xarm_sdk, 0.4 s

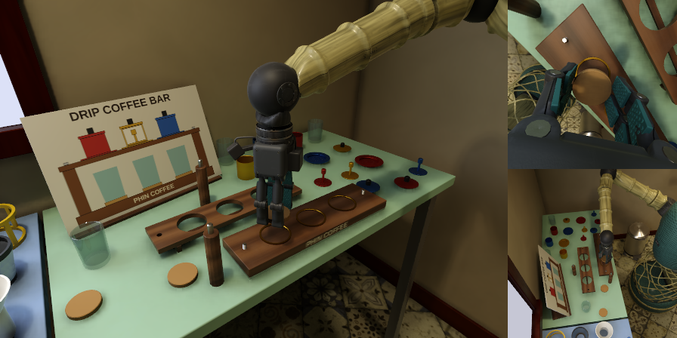R 599 55 93, -1 0 -100, 57 -82 0, 54. Camera 210 367 433, 74 -50 -45, -58 -82 -3
arm.set_servo_cartesian([599.1, 54.8, 92.8, -179.7, 0.4, 34.7])
arm.set_gripper_position(409)

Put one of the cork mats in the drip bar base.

arm.set_servo_cartesian([599.3, 53.8, 72.4, -179.9, 0.2, 34.4])
arm.set_gripper_position(373)
